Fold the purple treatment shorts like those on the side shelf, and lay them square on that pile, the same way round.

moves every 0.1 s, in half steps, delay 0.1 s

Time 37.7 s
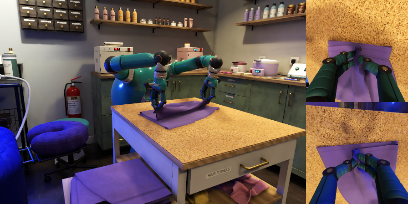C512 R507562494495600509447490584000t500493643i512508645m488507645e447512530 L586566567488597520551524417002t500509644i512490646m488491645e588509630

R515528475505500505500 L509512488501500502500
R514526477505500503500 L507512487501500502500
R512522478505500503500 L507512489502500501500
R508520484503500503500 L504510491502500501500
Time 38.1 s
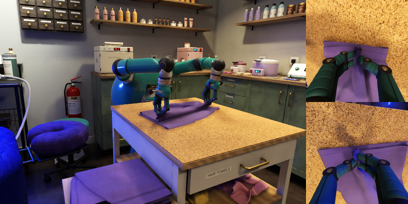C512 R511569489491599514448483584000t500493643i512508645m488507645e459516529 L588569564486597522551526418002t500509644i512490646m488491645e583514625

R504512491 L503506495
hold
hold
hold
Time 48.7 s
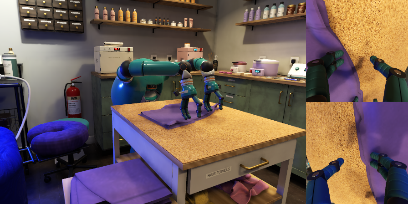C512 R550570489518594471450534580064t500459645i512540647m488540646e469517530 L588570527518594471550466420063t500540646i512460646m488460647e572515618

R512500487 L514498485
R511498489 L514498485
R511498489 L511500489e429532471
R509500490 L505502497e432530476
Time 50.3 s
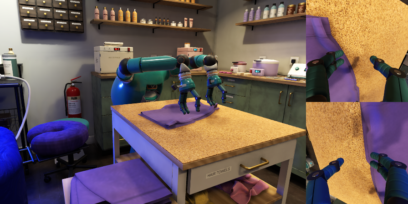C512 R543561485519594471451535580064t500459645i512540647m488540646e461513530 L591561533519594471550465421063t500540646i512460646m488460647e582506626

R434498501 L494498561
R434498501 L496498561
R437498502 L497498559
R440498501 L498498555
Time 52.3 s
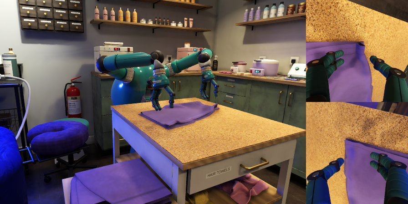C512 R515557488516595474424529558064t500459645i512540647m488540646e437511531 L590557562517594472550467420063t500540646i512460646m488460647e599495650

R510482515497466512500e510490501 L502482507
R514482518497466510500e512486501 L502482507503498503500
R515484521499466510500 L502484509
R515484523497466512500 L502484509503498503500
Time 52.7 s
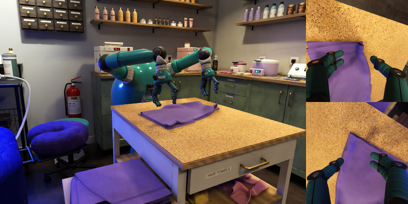C512 R517553492515596476410523536064t500459645i512540646m488540646e440509531 L590553563516595474552469420064t500541646i512460646m488460647e598494651

R515484523497466510500t500499500m500501500 L500484508m500499500
R516486525499466510500 L500486508503498503500
R518486525499466510500 L501486511503496503500
R519486528497466510500 L501486511503496503500
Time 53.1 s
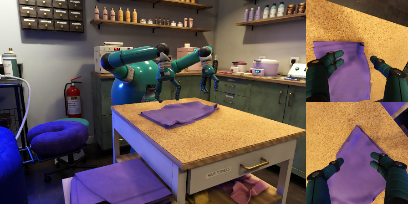C512 R520550496514597478403517515065t500459645i512540646m488540646e442508531 L590550565515596476553471420064t500541646i512460646m488460647e598493652

R519488530497466510500 L501488513503498503500t500501500i500499500
R519490530499466510500 L501490513503498503500
R521490530500466508500 L503490511503498503500
R523488531500466508500 L503490513505496503500
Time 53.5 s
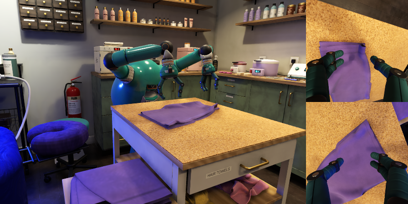C512 R524547502512597480401510489065t500458645i512540646m488540646e446507531 L590547567513597478555474421065t500542646i512460646m488460647e599492653

R522490533500466508500 L503490513505496503500
R522490533500466508500 L501490513503496503500
R522492533500466508500i500501500m500501500 L501492513503496503500m500499500
R524492533500466508500 L501492513505498503500
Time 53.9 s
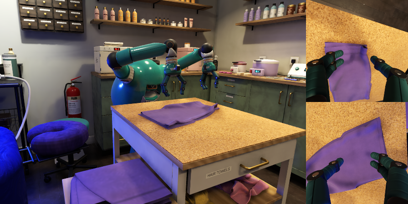C512 R529545510511598483408503461065t500458645i512540646m488540646e452506531 L591545571511598482558479422065t500542646i512459646m488460647e599491655

R524492535500464508500e522488504 L503492513505498503500
R524494535500466508500 L502492515505496503500
R524494535498466506500 L500494515503496503500
R524494533500466506500 L503494513503496503500
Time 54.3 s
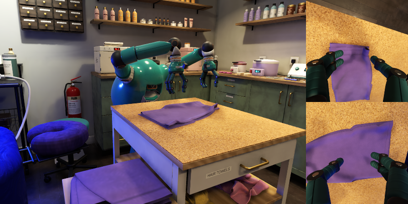C512 R533543517509598485420498441066t500458645i512541646m488541646e456504532 L591544573509598485560483422066t500542646i512459646m488459647e599490655

R522494533500464506500t500499500 L503494513505498503500t500501500i500499500
R522496535500464506500 L503494513505498503500
R522496535500466506500 L501496513505496503500
R524496535500466506500 L501496513505496503500
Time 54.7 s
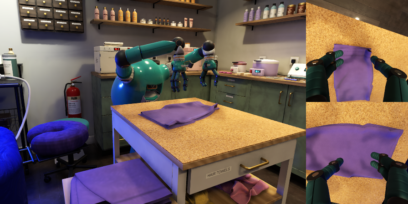C512 R539542526508599487441494419066t500458645i512541646m488541646e463504533 L591542577507599489563487423067t500542646i512459646m488459647e599490657

R522496533500466506500 L501498513503496503500
R523496531500464506500 L503498513503498503500
R523496531500464506500t500499500i500501500m500501500 L503496513505498503500i500499500m500499500
R521498530501466504500 L501498513505496503500
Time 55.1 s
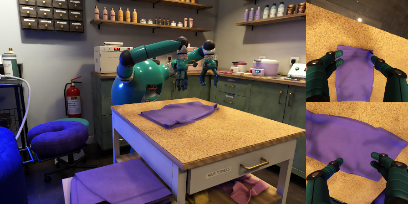C512 R543542532506599489461492408066t500458645i512541646m488541646e467503533 L592542579505600492565490424067t500542646i512459646m488459647e600490658

R519498530503466505500 L501498511
R518498527502464507500 L501498511504498501500
R518498525501464504500i500501500 L501498511503498503500t500501500
R518498525501466504500e521496508 L501500511503498503500
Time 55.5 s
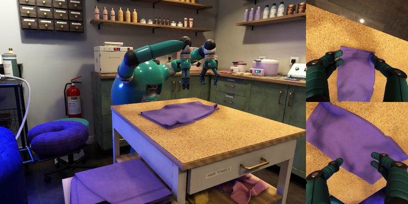C512 R548541539505600492491493401068t500457645i512542646m488542646e474504535 L592541582503600495567494426067t500543646i512458646m488458647e600490659

R516500525501466504500e521496508 L501500511503498503500
R515500523501464504500e519496507 L502498509504498501500
R513500520503464505500 L502498509504496501500
R514498518503466503500 L500500506
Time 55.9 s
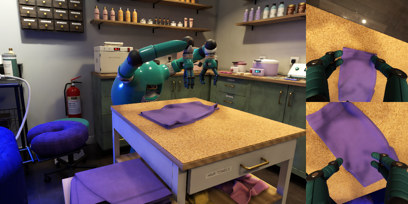C512 R551541544503600494518494402068t500457645i512542646m488542646e479503537 L592541584502600498568497427068t500543646i512458646m488458647e601489660

R512500518503466503500t500499500m500501500 L500500506501498502500i500499500m500499500
R510500515501464502500e511492507 L500500506
R509500513501464502500e508486508 L500500506502500501500
R508498510501466502500e509492506 L501500504502500501500
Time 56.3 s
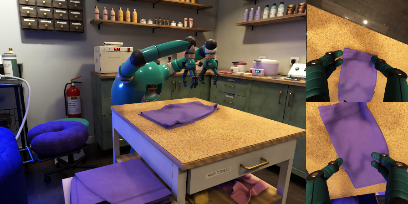C512 R553541548502600497543496410069t500456645i512542646m488542646e481502538 L592541586500600499569499428069t500543646i512458646m488458647e601490660

R506500508503466503500e509498504 L501500502502498501500
R505500505503464503500
R501500502503466503500 L499500502502500501500
R501500502501478502500
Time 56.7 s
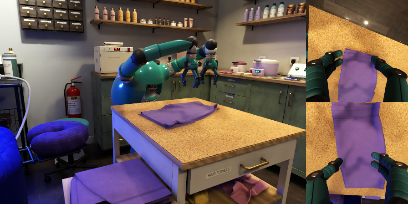C512 R555540550501600499565499424069t500456645i512542646m488542646e483502539 L592541586500600500570500428069t500543646i512458646m488458647e601490660

hold
hold
hold
hold
B500503498
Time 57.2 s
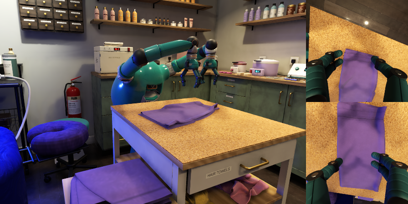C512 R555540550500600500570500429069t500456645i512542646m488542646e484502539 L592541587500600501569500428069t500543646i512458646m488458647e601490660

B500507496
B500511494
B500515492
R500500500 B500518489
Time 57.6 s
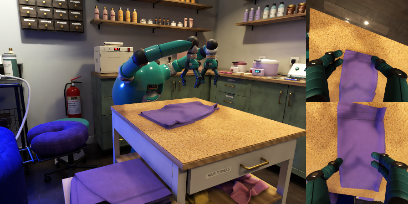C512 R556540551500600500569500428069t500456645i512542646m488542646e484502541 L593541587500600501568500427069t500543646i512458646m488458647e603490661

B500521487
B500524485
B500527484
B500530483
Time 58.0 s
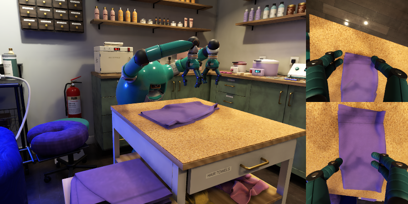C512 R557540555500600500566500425069t500456645i512542646m488542646e486502547 L597541589500600501565500424069t500543646i512458646m488458647e609490662

B500532481
B500534480
B500535479
B500537478
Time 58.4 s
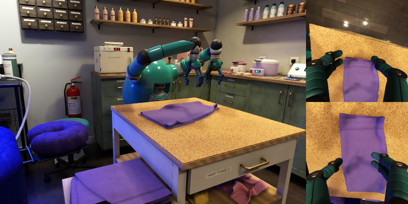C512 R562540561500600500561500421069t500456645i512542646m488542646e490502558 L603541592500600501560500420069t500543646i512458646m488458647e621490664

B500538477
B501539477
B501538477
B500538477
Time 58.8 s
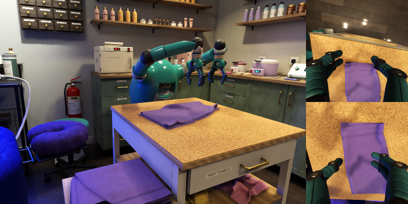C512 R566540566500600500555500417069t500456645i512542646m488542646e494502569 L610541595500600501555500416069t500543646i512458646m488458647e633490666

B500539477
B500538478
B500536479
B500534480
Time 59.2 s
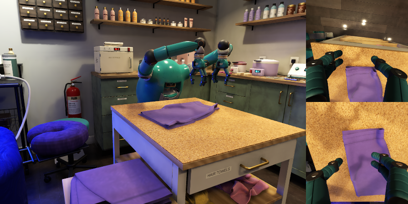C512 R571540571500600500550500413069t500456645i512542646m488542646e498502577 L616541597500600501549500413069t500543646i512458646m488458647e641490666

B500532481
B500531481
B500528483
B500525485
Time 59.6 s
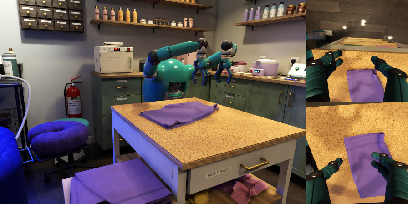C512 R575540576500600500544500410069t500456645i512542646m488542646e504502587 L623541599500600501544501410069t500543646i512458646m488458647e653490666

B500522487
B500518489
B500515491
B500511493
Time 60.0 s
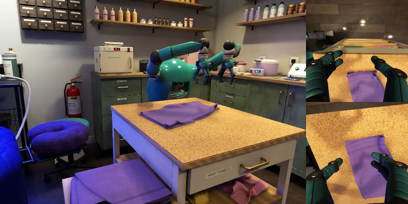C512 R578540578500600500542500409069t500456645i512542646m488542646e507502591 L626541600500600501541500409069t500543646i512458646m488458647e658490666

B500508496
B500504498
B500502498
B501502495
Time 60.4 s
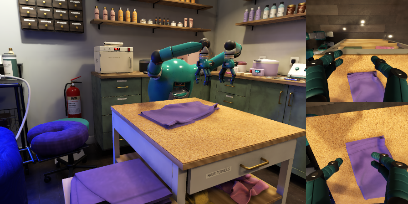C512 R579540579500600500540500409069t500456645i512542646m488542646e508502593 L627541600500600501540500408069t500543646i512458646m488458647e661490665

B501505491
B501509487
B501512482
B501514477
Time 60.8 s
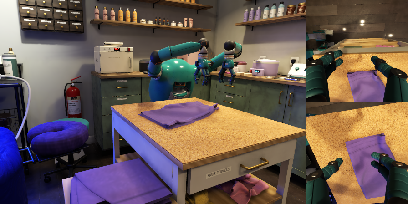C512 R577540578500600500537500407069t500456645i512542646m488542646e507502595 L625541598500600501536500407069t500543646i512458646m488458647e662490662

B501517473
B502519469
B503522465
B503524461
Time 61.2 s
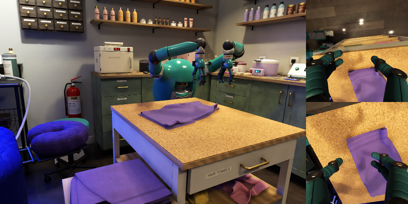C512 R572540578500600500530500404069t500456645i512542646m488542646e504502600 L622541594500600501529500404069t500543646i512458646m488458647e663490656

B503526457
B503528454
B504530451
B504532449
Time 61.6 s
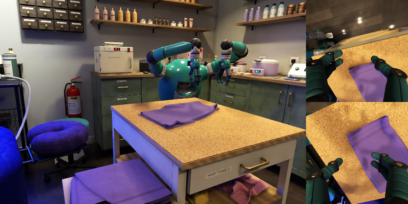C512 R564540580500600500515500401069t500456645i512542646m488542646e500502612 L616541587500600501514501401069t500543646i512458646m488458647e666490642

B505534446
B505535444
B505536441
B505537440
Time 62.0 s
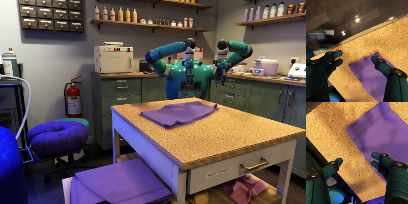C512 R557540582500600500500500400069t500456645i512542646m488542646e498502622 L609541582500600501499501400069t500543646i512458646m488458647e667490630

B505538437
B505539437
B506540436
B506540435
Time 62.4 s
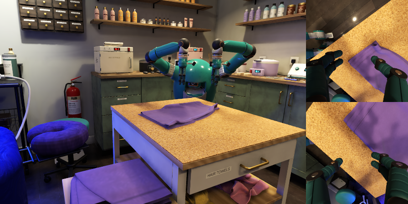C512 R546540587500600500479500402069t500456645i512542646m488542646e498502640 L597541576501600500478501402069t500543646i512458646m488458647e664490609

B506540435
B506540435
B505539436
B505538437
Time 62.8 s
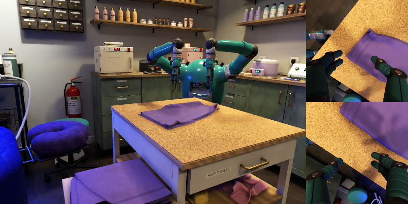C512 R538540593500600500460500408069t500456645i512542646m488542646e501502655 L586541572501600500460501409069t500543646i512458646m488458647e657490592

B505537439
B505537440
B505537441
B505535443
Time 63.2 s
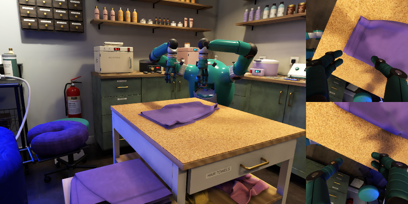C512 R532541600500600500446500416069t500456645i512542646m488542646e504502665 L576541572501600500445501416069t500543646i512458646m488458647e651490581

B505533446
B504532448
B504530452
B503528455
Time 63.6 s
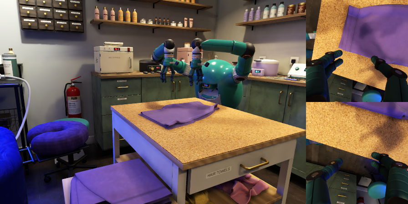C512 R527541607500600500433500426069t500456645i512542646m488542646e511502677 L566541572501600500433501426069t500543646i512458646m488458647e641490569

B503526458
B503523462
B503521465
B502519469
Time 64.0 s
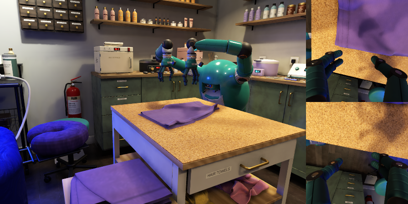C512 R524540614500600500424500435069t500456645i512542646m488542646e518502686 L558541574501600500423501436069t500543646i512458646m488458647e630490560

B501516473
B501513478
B501511482
B501509487
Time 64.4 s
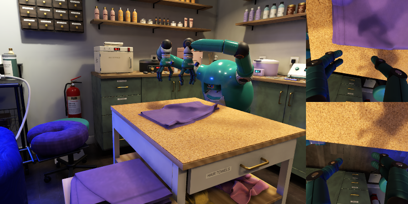C512 R523540618500600500419500441069t500456645i512542646m488542646e522502690 L554541576501600500419501442069t500543646i512458646m488458647e625490556

B501506492
B500503496
B501503498
B503508499
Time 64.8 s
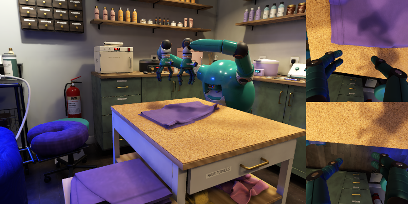C512 R523540618500600500418500442069t500456645i512542646m488542646e523502690 L553541576501600500418500443069t500543646i512458646m488458647e624490555

B504513499
R501502496500500500500 B503513498
hold
hold
